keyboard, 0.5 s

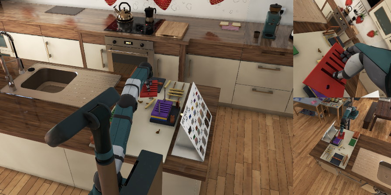R -4 976 1453, 13 99 2, 7 -3 100, 54, tips 13 11 125, 21 86 126, 4 74 124. Base. Camera 1227, -1 59 81, 100 2 0

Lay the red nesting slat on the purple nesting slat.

> a1 w1 x15 B 0 0 -3.3
